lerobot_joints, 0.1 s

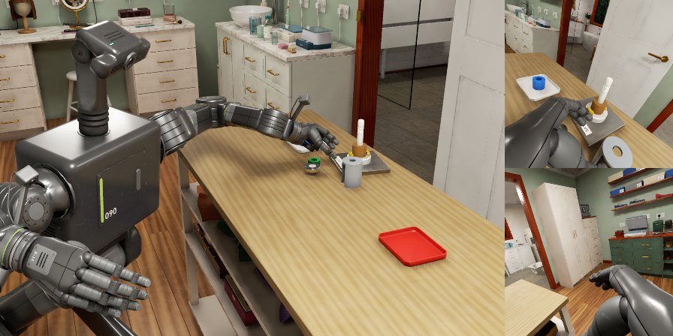R joints 17 52 43 142 -105 83 -111, 390 -304 227, 50 65 -58, 87 -42 28, 96, tips 15 -12 123, 21 106 124, 4 106 125, -13 107 122, -28 104 102. L joints 128 108 -115 133 26 -97 148, 371 575 102, 73 28 -63, 36 -93 0, 67, tips 15 -6 124, 24 -88 126, 6 -87 125, -10 -40 66, -22 -39 59. Torso joints 195. Base. Camera 888 -785 699, -46 79 -41, 87 49 -2
{"right_j1.pos": 17.3, "right_j2.pos": 52.2, "right_j3.pos": 43.1, "right_j4.pos": 142.2, "right_j5.pos": -105.0, "right_j6.pos": 82.6, "right_j7.pos": -111.0, "right_grip.pos": 100, "right_thumb_x.pos": 14.9, "right_thumb_y.pos": -12.0, "right_thumb_z.pos": 123.1, "right_index_x.pos": 21.1, "right_index_y.pos": 105.6, "right_index_z.pos": 124.2, "right_middle_x.pos": 3.9, "right_middle_y.pos": 106.3, "right_middle_z.pos": 125.3, "right_ring_x.pos": -12.6, "right_ring_y.pos": 106.7, "right_ring_z.pos": 121.6, "right_little_x.pos": -28.2, "right_little_y.pos": 104.3, "right_little_z.pos": 102.2, "left_j1.pos": 128.2, "left_j2.pos": 107.6, "left_j3.pos": -115.0, "left_j4.pos": 133.5, "left_j5.pos": 25.8, "left_j6.pos": -96.5, "left_j7.pos": 147.9, "left_grip.pos": 69, "left_thumb_x.pos": 15.3, "left_thumb_y.pos": -5.9, "left_thumb_z.pos": 124.4, "left_index_x.pos": 23.8, "left_index_y.pos": -87.9, "left_index_z.pos": 125.5, "left_middle_x.pos": 6.4, "left_middle_y.pos": -87.0, "left_middle_z.pos": 125.1, "left_ring_x.pos": -9.9, "left_ring_y.pos": -40.3, "left_ring_z.pos": 65.9, "left_little_x.pos": -21.5, "left_little_y.pos": -38.9, "left_little_z.pos": 59.5, "t1.pos": 194.9, "forward.pos": 0.0, "left.pos": 0.0, "turn_left.pos": 0.0}

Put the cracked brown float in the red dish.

{"right_j1.pos": 17.5, "right_j2.pos": 52.4, "right_j3.pos": 43.1, "right_j4.pos": 142.1, "right_j5.pos": -104.9, "right_j6.pos": 82.7, "right_j7.pos": -110.8, "right_grip.pos": 100, "right_thumb_x.pos": 14.9, "right_thumb_y.pos": -12.0, "right_thumb_z.pos": 123.1, "right_index_x.pos": 21.1, "right_index_y.pos": 105.6, "right_index_z.pos": 124.2, "right_middle_x.pos": 3.9, "right_middle_y.pos": 106.3, "right_middle_z.pos": 125.3, "right_ring_x.pos": -12.6, "right_ring_y.pos": 106.7, "right_ring_z.pos": 121.6, "right_little_x.pos": -28.2, "right_little_y.pos": 104.3, "right_little_z.pos": 102.2, "left_j1.pos": 129.0, "left_j2.pos": 113.4, "left_j3.pos": -109.6, "left_j4.pos": 126.7, "left_j5.pos": 28.9, "left_j6.pos": -86.8, "left_j7.pos": 134.9, "left_grip.pos": 66, "left_thumb_x.pos": 14.3, "left_thumb_y.pos": -5.9, "left_thumb_z.pos": 124.4, "left_index_x.pos": 23.8, "left_index_y.pos": -88.9, "left_index_z.pos": 125.5, "left_middle_x.pos": 6.4, "left_middle_y.pos": -86.0, "left_middle_z.pos": 125.1, "left_ring_x.pos": -9.9, "left_ring_y.pos": -40.3, "left_ring_z.pos": 66.9, "left_little_x.pos": -20.5, "left_little_y.pos": -38.9, "left_little_z.pos": 59.5, "t1.pos": 193.9, "forward.pos": 0.0, "left.pos": 0.0, "turn_left.pos": 0.0}
